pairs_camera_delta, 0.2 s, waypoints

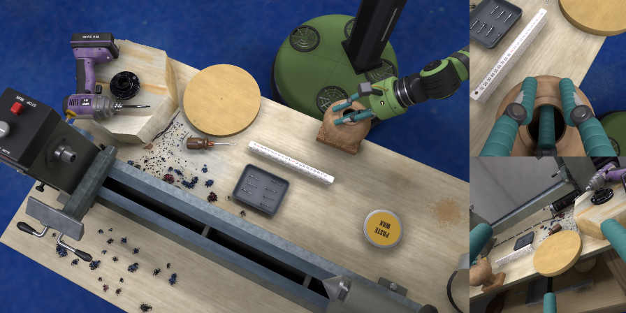R -43 -556 1095, -34 92 -20, -94 -31 18, 102. L 250 -96 1050, -72 26 65, -40 -91 -8, 25. Camera 1991, -6 -31 -95

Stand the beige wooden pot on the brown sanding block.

R: position x=+0 y=+0 z=+0 | L: position x=+13 y=-8 z=-21 rotation rx=+0.7 ry=+10.3 rz=-3.3 grip=+1
